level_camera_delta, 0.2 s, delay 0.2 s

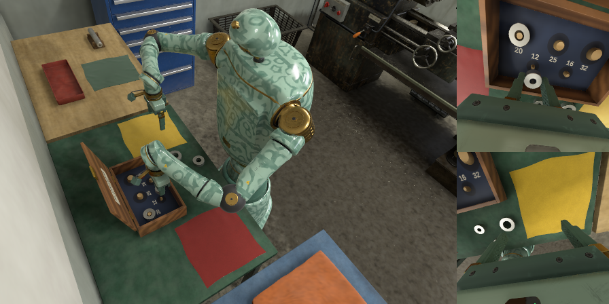R -213 911 919, 0 100 0, -54 0 84, 110. L -161 981 616, 1 100 1, -53 0 85, 33. Base. Camera 1077, 8 77 64, 99 -10 0

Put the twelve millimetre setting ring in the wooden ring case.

R500500500 L500511501500500500491 B500500500
